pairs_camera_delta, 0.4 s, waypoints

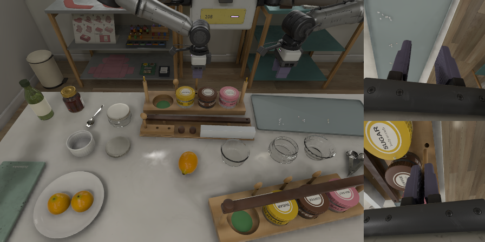R 64 -193 874, 0 68 73, 2 -73 68, 6. L 373 -190 807, 1 67 74, 2 -74 67, 38. Base. Camera 646, -1 -68 -74

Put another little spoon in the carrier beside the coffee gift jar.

R: position x=+1 y=+7 z=+10 rotation rx=+0.0 ry=+0.1 rz=-0.1 grip=-6 | L: position x=+0 y=+0 z=+0 | base forward=+0 left=+0 turn_left=+0.0
